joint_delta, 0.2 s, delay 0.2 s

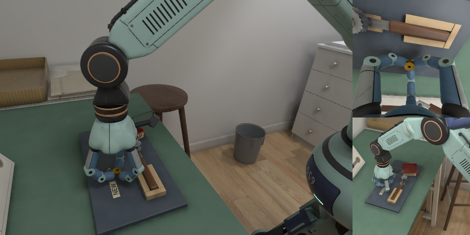R joints -10 41 82 -1 49 -85, 558 106 33, 0 1 -100, -11 99 1, 16, tips 0 -20 132, 12 7 132, -13 7 132. Torso joints 269. Base. Camera 426 492 396, 3 -88 -48, -100 -5 4

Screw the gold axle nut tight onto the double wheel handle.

R507463500503538373485t500504498i497497498m503497497
